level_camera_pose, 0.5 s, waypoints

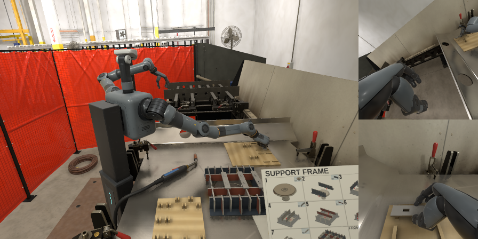R 557 676 1272, 19 86 47, 89 5 -45, 8, tips 15 30 123, 25 64 124, 6 44 69, -13 40 61. L -150 289 1638, 1 100 -1, -92 0 -38, 45, tips 17 -16 123, 26 -78 125, 6 -77 125, -15 -78 121. Base. Camera 714, -2 34 94, 100 5 0
R639669568519586547589505455008t500500500i500500500m500500500r500500500 L462572660501600499408500462045t500500500i500500500m500500500r500500500 B500500500

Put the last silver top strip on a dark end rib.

R639652568519586546589504456000t506519494i498481493m500500496r500501495 L463572660500600499408500462045i500499500
